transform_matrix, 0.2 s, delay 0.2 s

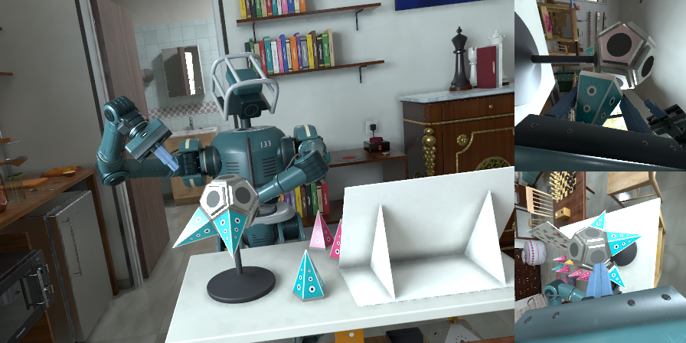R 542 -184 329, 27 62 -74, 24 -79 -57, 0. L 481 -101 157, 97 -13 21, -23 -18 96, 74. Base. Camera 1589 21 512, -98 0 -21, 2 99 -12
right matrix: 0.931 0.244 0.270 0.542 0.028 -0.788 0.615 -0.184 0.363 -0.566 -0.740 0.329; gripper: 0.000
left matrix: 0.082 -0.230 0.970 0.481 0.976 -0.179 -0.125 -0.101 0.202 0.957 0.210 0.157; gripper: 0.074
base: 0.000 0.000 0.000

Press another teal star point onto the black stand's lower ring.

right matrix: 0.840 0.408 0.359 0.570 0.332 -0.908 0.255 -0.078 0.430 -0.095 -0.898 0.330
left matrix: 0.078 -0.241 0.967 0.496 0.975 -0.184 -0.124 -0.116 0.208 0.953 0.220 0.183; gripper: 0.064
